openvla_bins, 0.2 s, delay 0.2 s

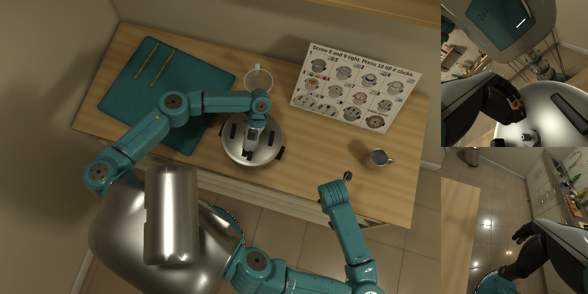R 359 217 1128, -11 5 99, 54 84 2, 66, tips 15 7 124, 21 88 125, 4 88 125. L 105 5 1261, 5 30 95, 18 -94 29, 27, tips 15 -26 125, 24 -67 125, 6 -69 126. Base. Camera 1395, -5 -30 -95

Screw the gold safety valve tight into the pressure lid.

128 128 128 128 128 128 175 128 128 128 128 128 128 128 128 128 128 129 129 126 113 82 78 128 128 128 128 128 128 128 129 128 128 128 128
